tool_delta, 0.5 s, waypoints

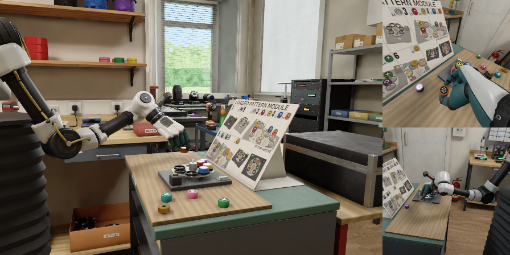R -26 222 1027, 36 87 34, 67 0 -74, 15, tips 15 25 124, 15 66 125, 6 44 63, -10 42 57, -22 41 51. Base. Camera 317, 0 14 99, 100 -1 0

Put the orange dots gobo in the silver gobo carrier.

R450602449496500506486t501509498i501492498m500500500r499500500l501499500 B500500500
